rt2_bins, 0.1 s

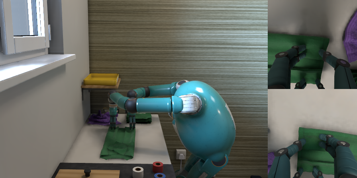R 450 -52 37, 0 0 -100, -32 95 0, 35, tips 0 -26 145, 12 26 147, -12 25 147. L 579 -34 37, 0 -1 -100, 14 -99 1, 34, tips 0 26 146, 12 -25 147, -12 -25 147. Base. Camera 187 1725 702, 14 -97 -21, -99 -14 1

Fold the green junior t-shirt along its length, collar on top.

0 128 125 127 128 128 128 184 128 128 128 128 128 128 128 128 128 129 125 127 128 128 128 186 128 128 128 128 128 128 128 128 128 128 128 128
